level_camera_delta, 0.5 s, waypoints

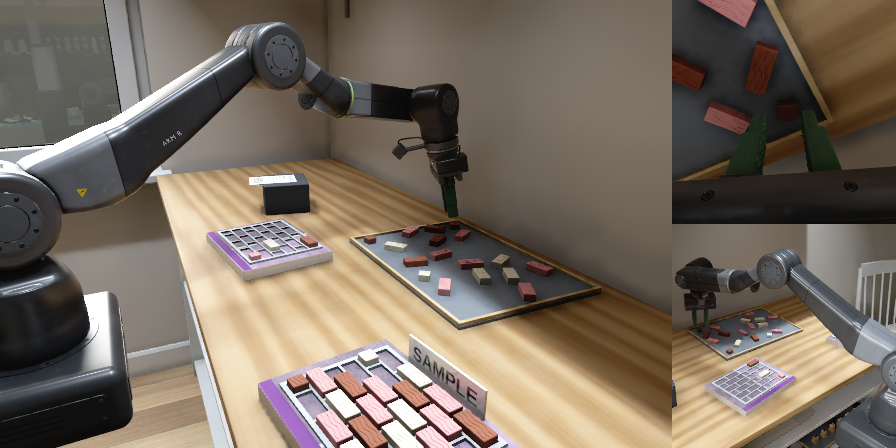R 239 318 1011, 19 98 0, 2 0 100, 28. Base. Camera 370, -1 32 95, 100 2 0

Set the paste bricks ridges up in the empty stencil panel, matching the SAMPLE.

R508507503499497498500 B500500500
